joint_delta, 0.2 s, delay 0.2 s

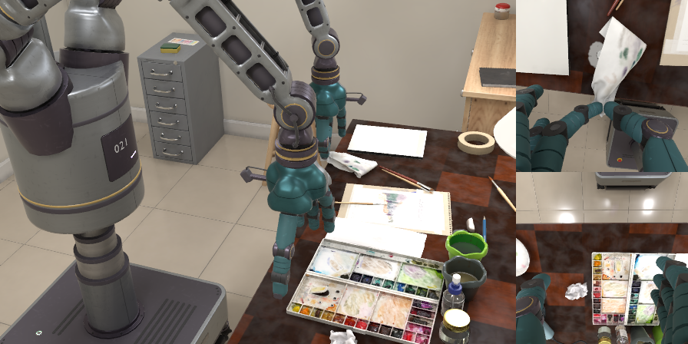R joints -1 53 -7 90 -24 39 -74, 744 -216 164, 0 0 -100, 0 100 0, 202, tips 0 -119 232, 37 117 234, 0 117 235, -37 117 234. L joints 10 54 -22 100 -2 19 77, 619 430 49, 0 0 -100, 13 -99 0, 0, tips 0 18 232, 37 -124 232, 0 -10 235, -37 -124 232. Torso joints 206. Camera 1090 -1214 1017, -34 78 -52, 93 36 -5

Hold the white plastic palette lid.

Rt500500501i500499500m500499500r500499499 L511499502494499503492500t500491496i500500500m500514493r500499500
